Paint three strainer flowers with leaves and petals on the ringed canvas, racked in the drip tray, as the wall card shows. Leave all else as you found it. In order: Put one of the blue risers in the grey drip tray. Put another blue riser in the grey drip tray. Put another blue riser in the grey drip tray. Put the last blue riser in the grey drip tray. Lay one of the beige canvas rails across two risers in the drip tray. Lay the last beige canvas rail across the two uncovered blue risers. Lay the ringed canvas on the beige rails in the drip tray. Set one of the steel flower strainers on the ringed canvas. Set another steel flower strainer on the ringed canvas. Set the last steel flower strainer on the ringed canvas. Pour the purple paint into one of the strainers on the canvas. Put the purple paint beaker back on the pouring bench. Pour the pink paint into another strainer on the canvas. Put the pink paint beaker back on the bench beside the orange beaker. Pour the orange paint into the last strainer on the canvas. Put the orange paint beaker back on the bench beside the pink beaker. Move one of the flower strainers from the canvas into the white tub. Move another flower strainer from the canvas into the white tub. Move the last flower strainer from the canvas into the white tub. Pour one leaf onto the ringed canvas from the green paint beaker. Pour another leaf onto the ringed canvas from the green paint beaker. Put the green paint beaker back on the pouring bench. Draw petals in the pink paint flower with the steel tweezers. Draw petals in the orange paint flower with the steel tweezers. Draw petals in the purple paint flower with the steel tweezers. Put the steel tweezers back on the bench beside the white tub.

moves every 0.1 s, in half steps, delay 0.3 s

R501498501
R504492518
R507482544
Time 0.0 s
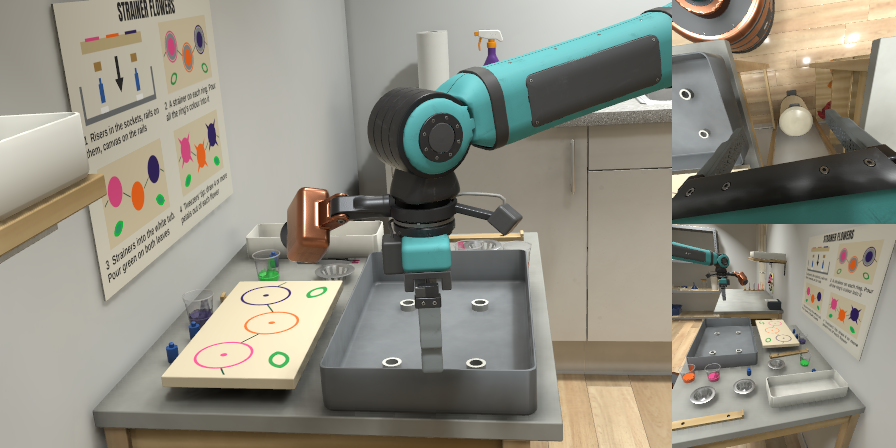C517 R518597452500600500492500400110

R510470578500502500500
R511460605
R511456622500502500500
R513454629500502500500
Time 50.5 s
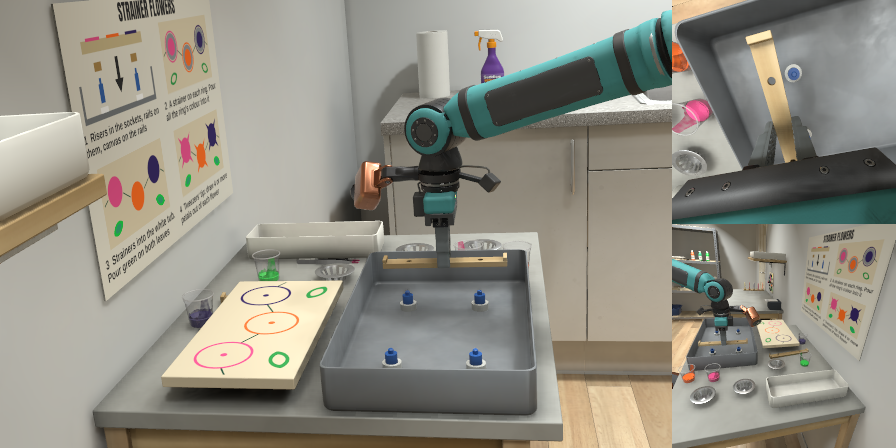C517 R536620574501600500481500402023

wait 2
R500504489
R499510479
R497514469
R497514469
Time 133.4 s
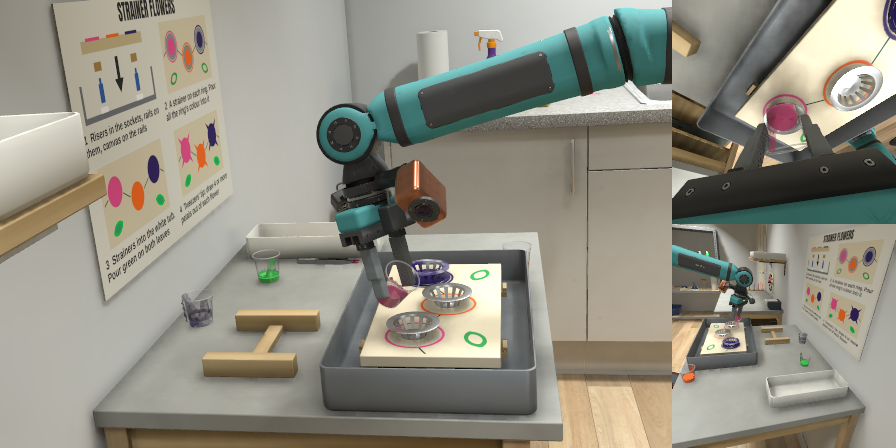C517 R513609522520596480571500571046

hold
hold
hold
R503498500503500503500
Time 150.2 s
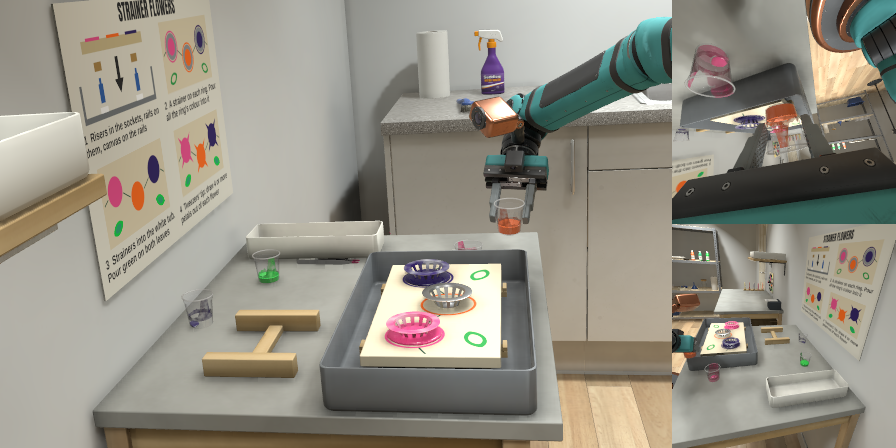C517 R566606593474565429595503469046

R424498398538464499500
R424498398538464499500
R422496397538462499500
R421498398538464499500
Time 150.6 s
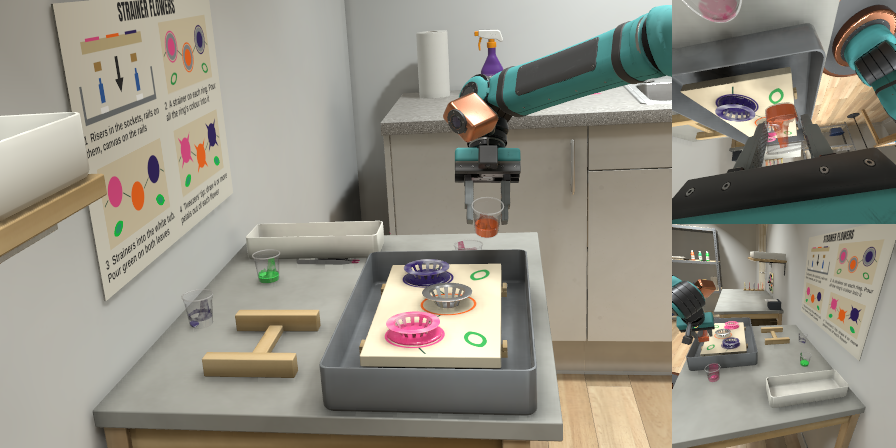C517 R553604576490580441599506491046

R424498404537464497500
R429504412533468499500
R448518434525476500500
R469532458516486501500
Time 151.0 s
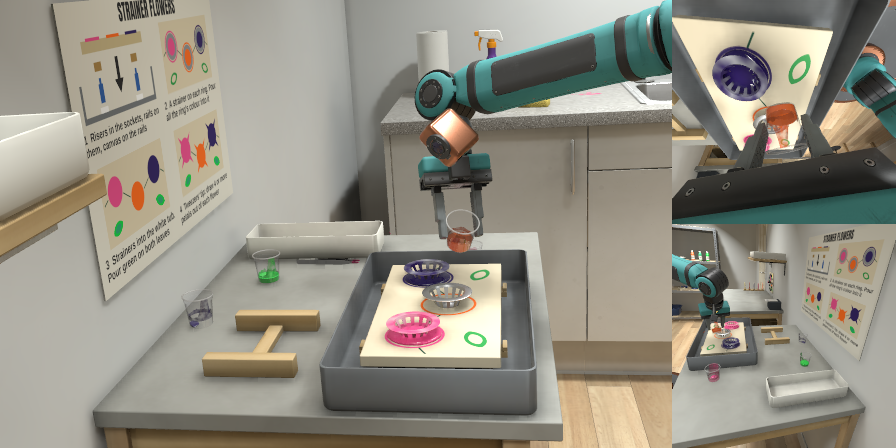C517 R539604559503592461599503514046

R487528482
R496516493
hold
hold
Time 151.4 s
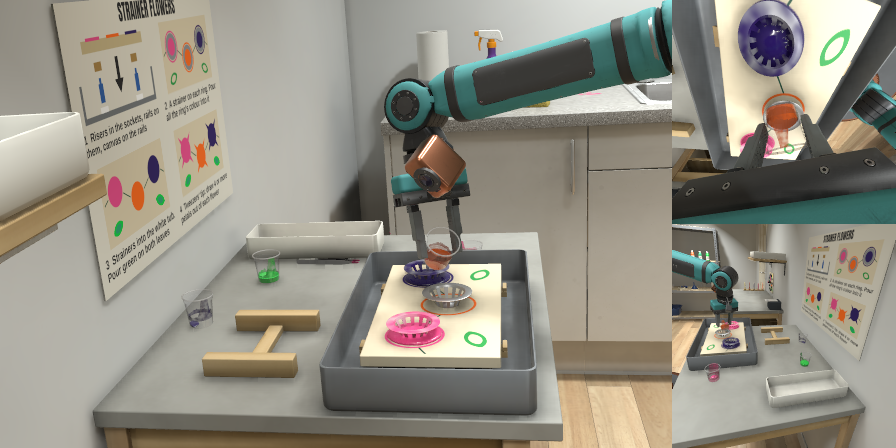C517 R532608550507596473597500526046

hold
hold
hold
hold
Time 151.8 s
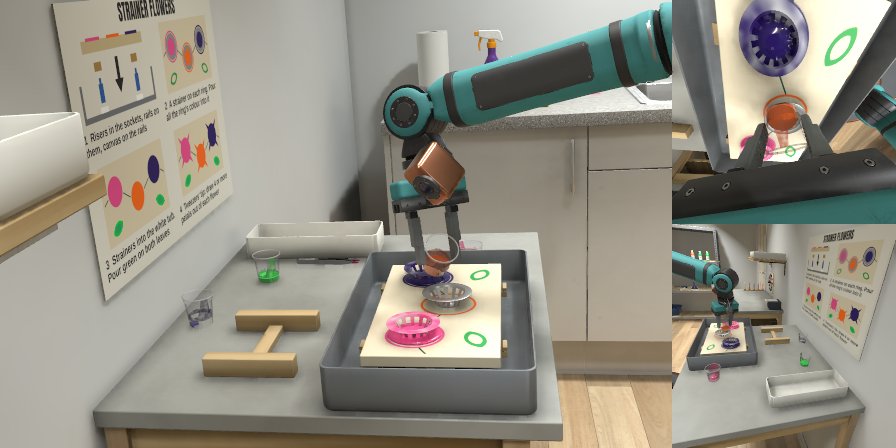C517 R532609550507596473597500526046

R503498500
hold
hold
hold
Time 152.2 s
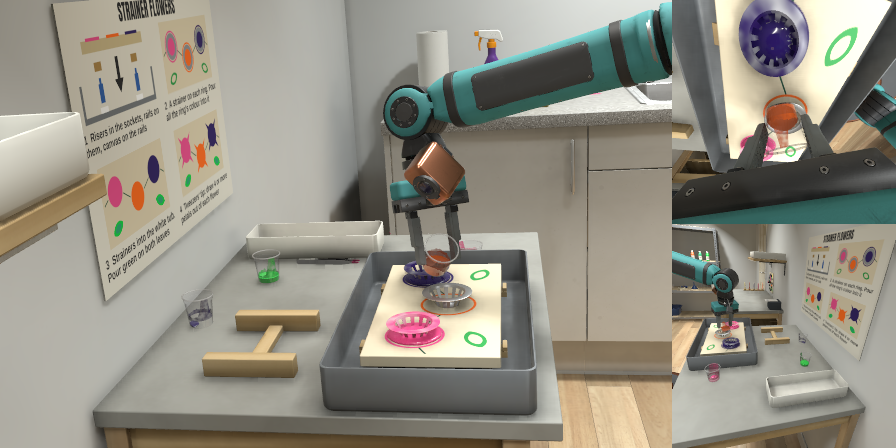C517 R532609550507596473597500526046

R500502500520498506500
R500508503540498511500
R501510501557500514500
R501510501562500517500
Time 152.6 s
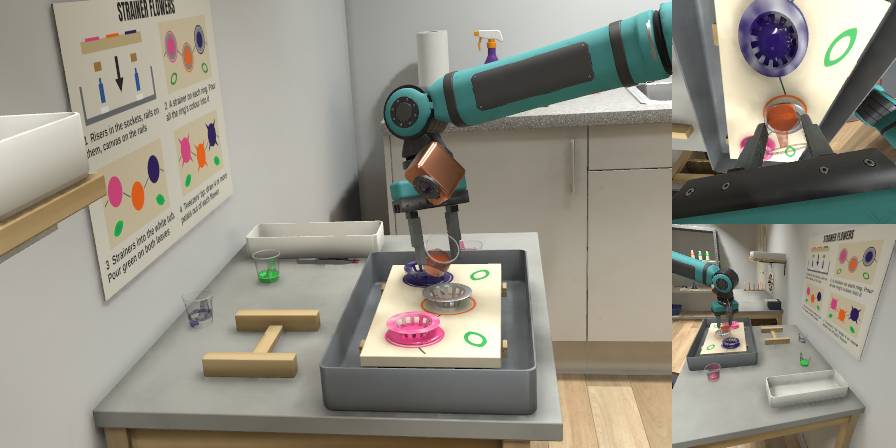C517 R532609550506596475597500526046

R500508500564500518500
R501504499564500518500
R503498497564500518500
R503494494562500517500
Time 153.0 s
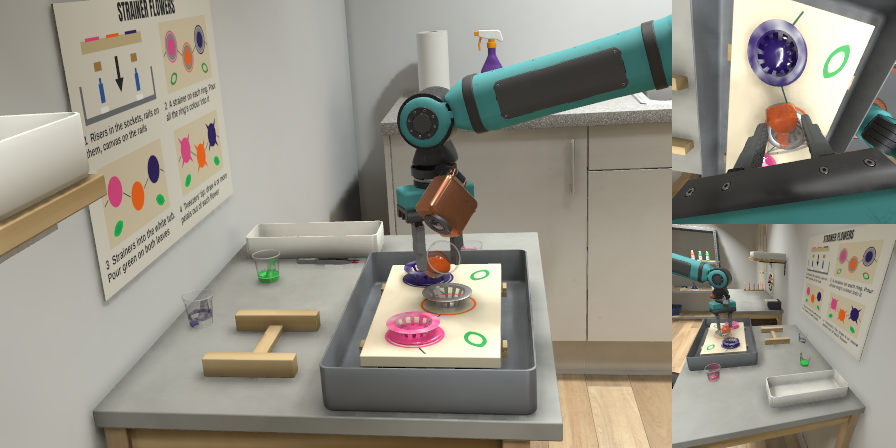C517 R531612551498600510597499526046

R503488492562498517500
R503480492561498518500
R504462490561498518500
R504446490559500517500
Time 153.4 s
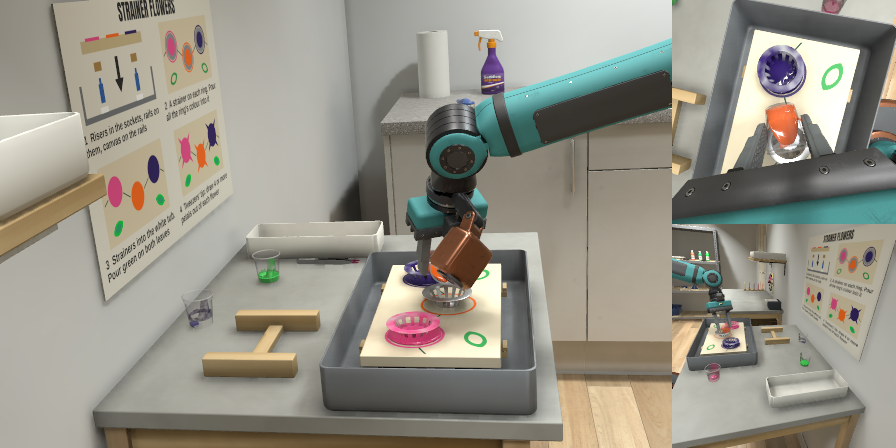C517 R532611550489588546597499526046

R503438489552500516500
R501442490544500513500
R503460494528500508500
hold
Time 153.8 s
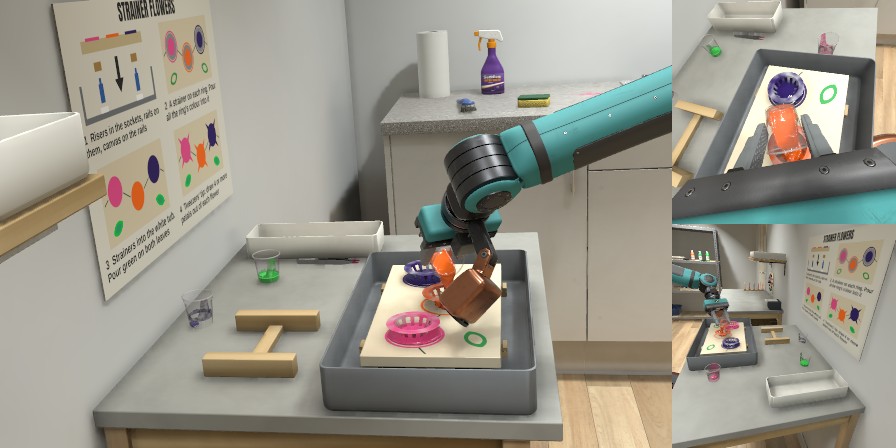C517 R532604548481565573597500526046

hold
hold
hold
hold
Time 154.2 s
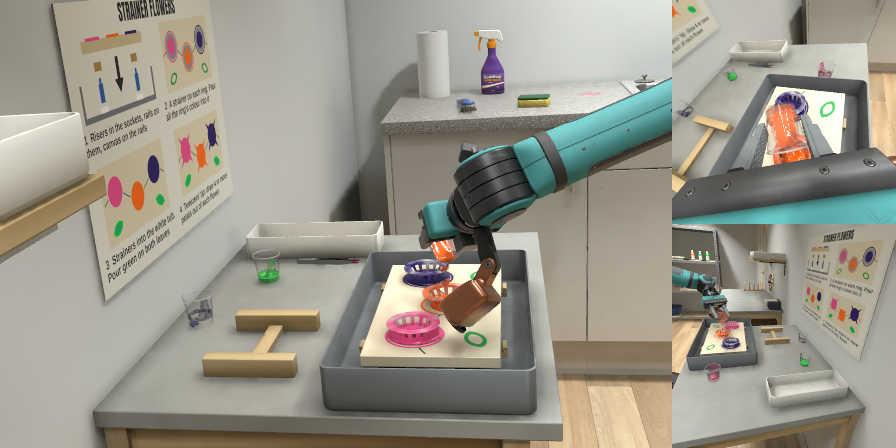C517 R532599547478555581597500526046

hold
hold
hold
hold
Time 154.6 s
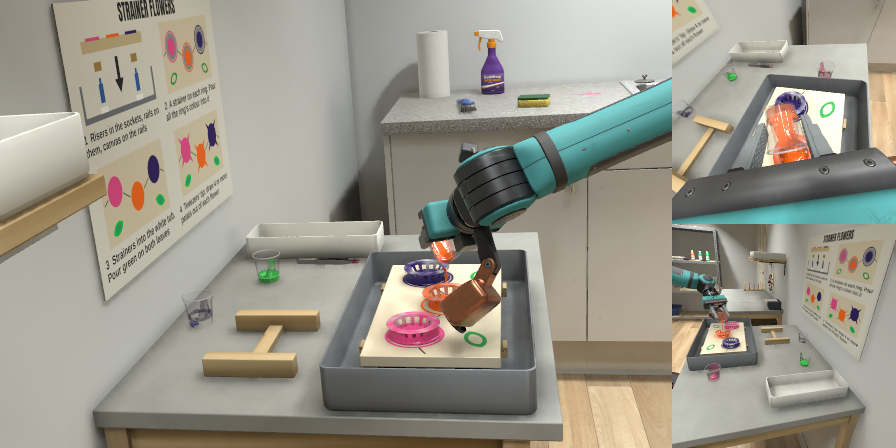C517 R532599547478555581597500526046

hold
hold
hold
hold
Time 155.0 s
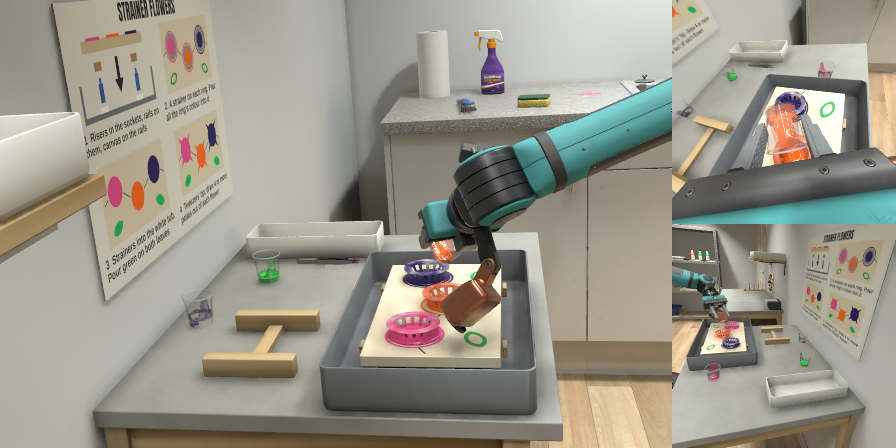C517 R532599547479555581597500526046

hold
hold
hold
hold
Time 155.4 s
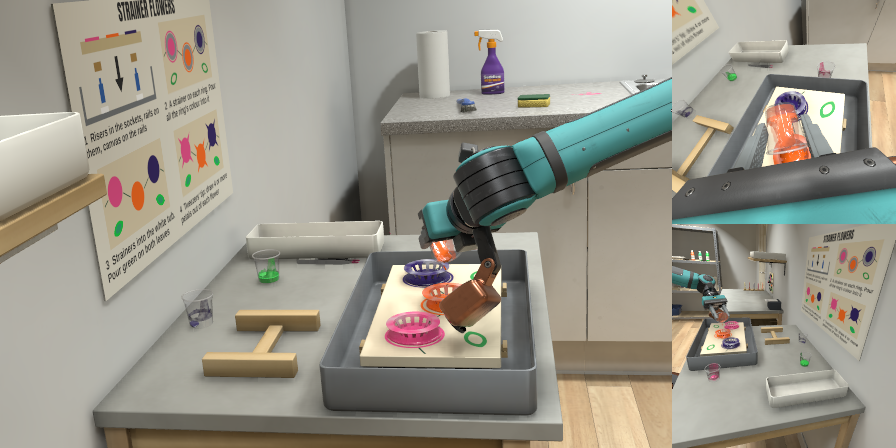C517 R532599547479555581597500526046

hold
hold
hold
hold
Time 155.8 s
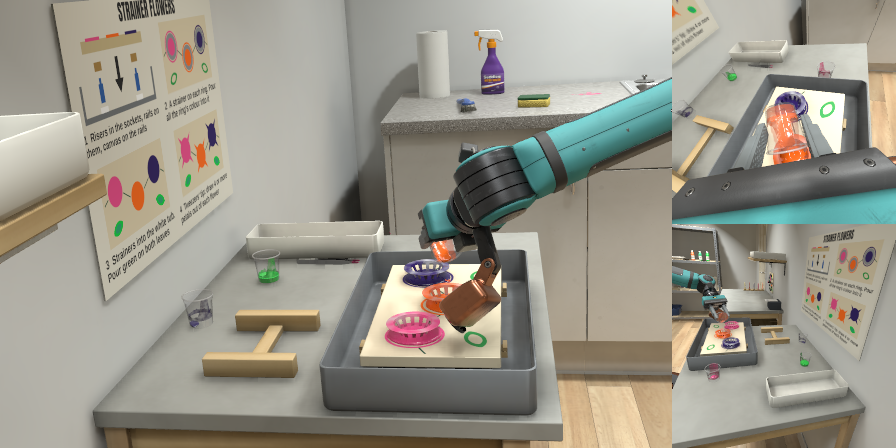C517 R532599547479555581597500526046

hold
hold
hold
hold
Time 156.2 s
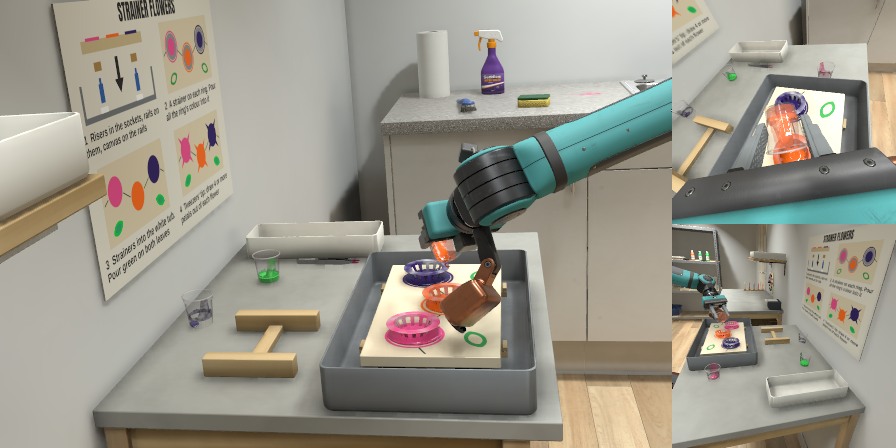C517 R532599547479555581597500526046

hold
hold
hold
hold
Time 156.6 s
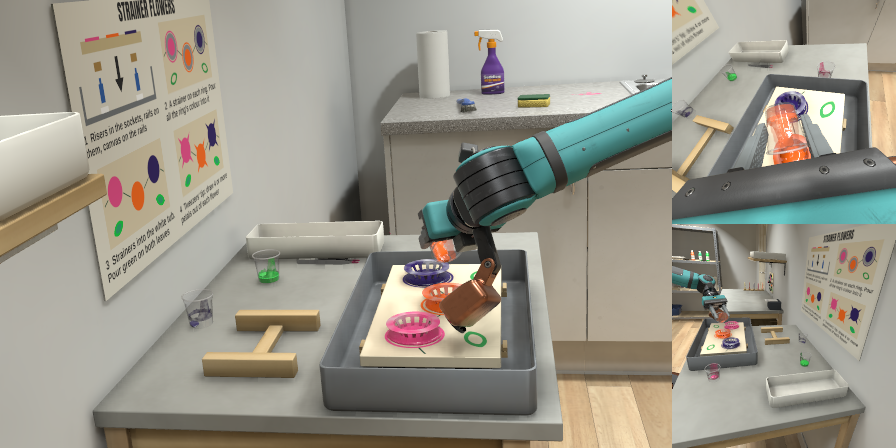C517 R532599547479555581597500526046

hold
hold
hold
R503498500
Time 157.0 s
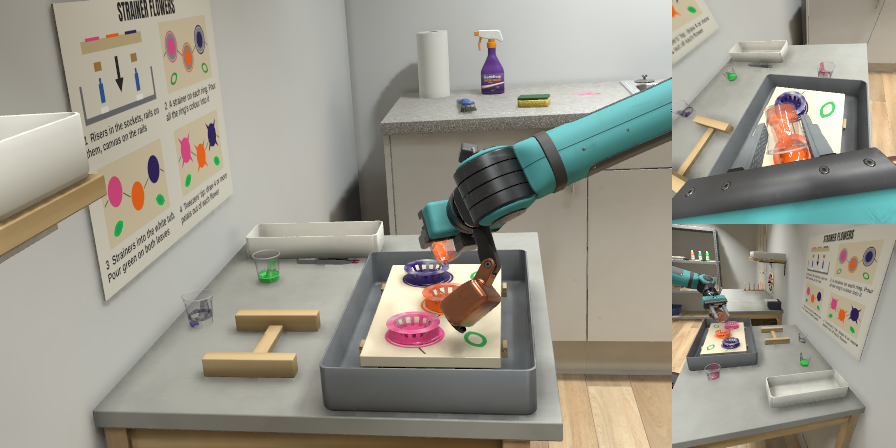C517 R532599547479555581597500526046

hold
hold
hold
hold
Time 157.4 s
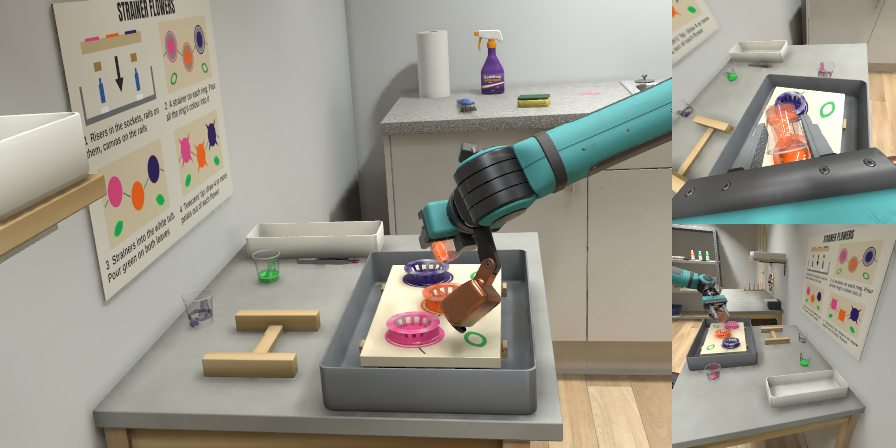C517 R532599547479555581597500526046

hold
hold
hold
hold
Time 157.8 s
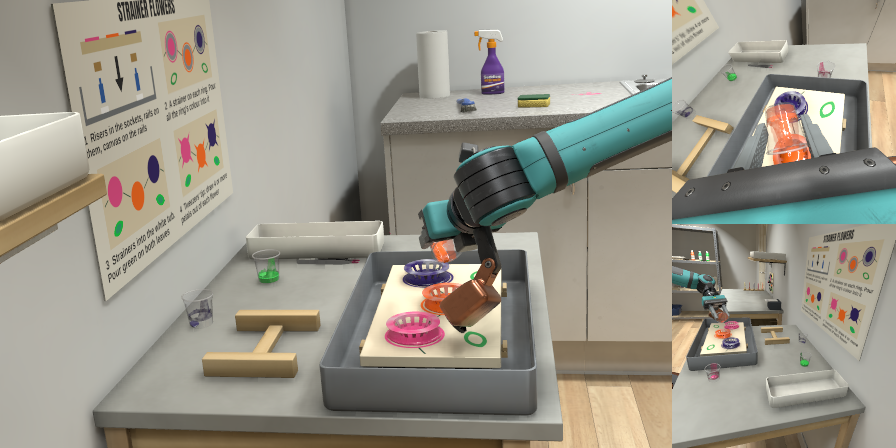C517 R532599547479555581597500526046

R501522504482500496500
R500546508465500490500
R499564513442500484500
R499562513429500480500
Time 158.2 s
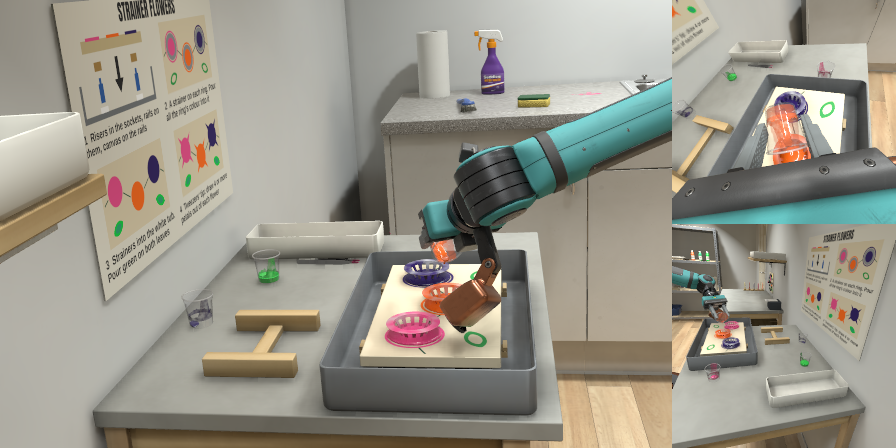C517 R532600548479557580597500526046

R500544511418500477500
R500524508414500479500
R500506506411500479500
R499494501412500477500
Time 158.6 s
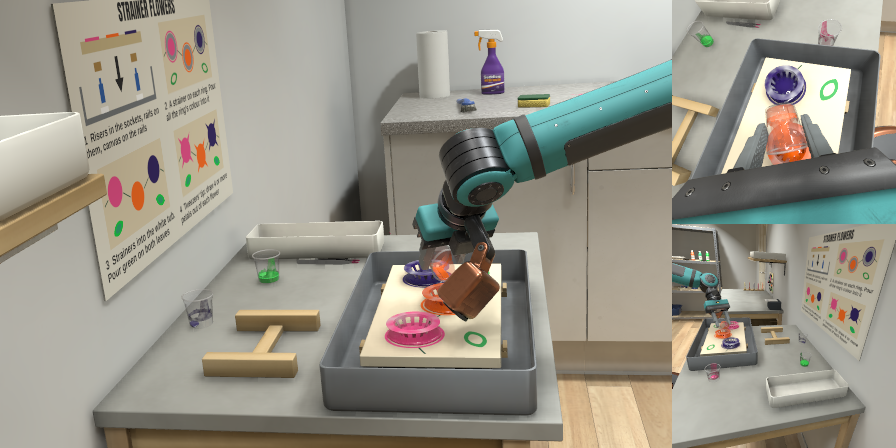C517 R532611550487584552597499526046

R499482499412500477500
R501472499417500479500
R514456511431506484500
R531444528448512490500
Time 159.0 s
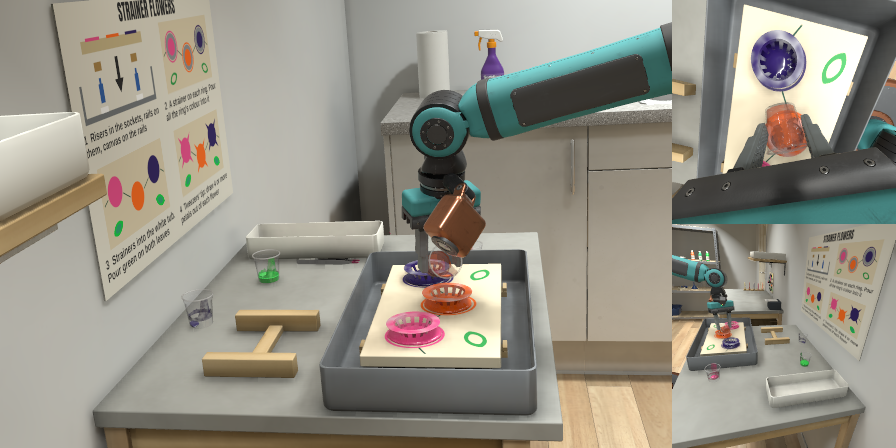C517 R532611551499600502596500526046

R552458555460522497500
R571482576463530500500
R581506592462534501500
R582514596462536501500
